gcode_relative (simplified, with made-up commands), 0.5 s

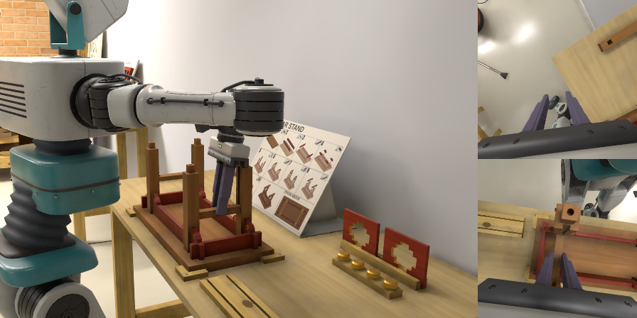R 297 -275 117, -17 5 -98, 29 96 0, 19. L 309 420 159, 0 0 -100, 77 -64 0, 43. Base. Camera -432 -1102 494, 68 70 -22, 72 -69 1

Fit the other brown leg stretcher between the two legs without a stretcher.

T1 G91 G1 X0.0 Y0.0 Z8.9 A0.0 B0.0 C0.0 S32.9
